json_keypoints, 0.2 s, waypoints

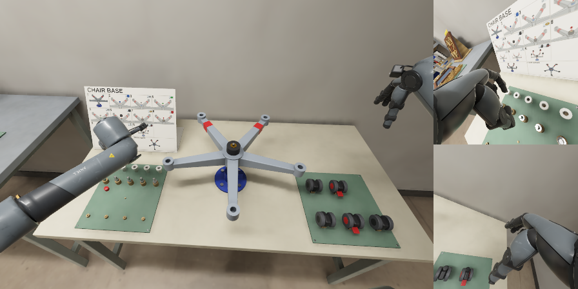R 499 -577 371, 0 -1 -100, 82 -57 0, 96, tips 17 -13 122, 29 106 123, 6 107 125, -18 107 121. L 663 250 159, 1 -1 -100, -78 -63 0, 18, tips 18 -22 108, 26 -70 109, 6 -44 75, -13 -40 67. Base. Head -10 46. Camera 129 -14 711, 69 -12 -72, -18 -98 0
{"right": {"points": [499.3, -576.8, 490.8, 451.3, -544.7, 370.7, 547.0, -610.3, 370.9], "thumb": [16.9, -12.7, 121.9], "index": [29.1, 106.0, 123.5], "middle": [5.6, 107.0, 124.6], "ring": [-18.0, 106.8, 121.1]}, "left": {"points": [662.1, 250.7, 279.2, 648.6, 238.1, 159.1, 678.0, 261.8, 159.2], "thumb": [17.5, -22.4, 107.7], "index": [26.0, -69.8, 109.3], "middle": [5.6, -43.6, 74.7], "ring": [-13.1, -40.3, 66.6]}, "base": [0.0, 0.0, 0.000], "head": [-0.176, 0.801]}

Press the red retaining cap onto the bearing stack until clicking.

{"right": {"points": [499.4, -576.8, 491.0, 450.7, -545.5, 370.9, 547.1, -610.1, 371.0]}, "left": {"points": [643.6, 314.9, 249.2, 633.4, 298.5, 129.2, 655.3, 330.0, 129.2], "thumb": [17.6, -22.3, 107.7], "index": [26.0, -69.5, 108.6], "middle": [5.6, -43.6, 74.4], "ring": [-13.2, -40.3, 66.7]}, "base": [0.0, 0.0, 0.001], "head": [-0.179, 0.801]}
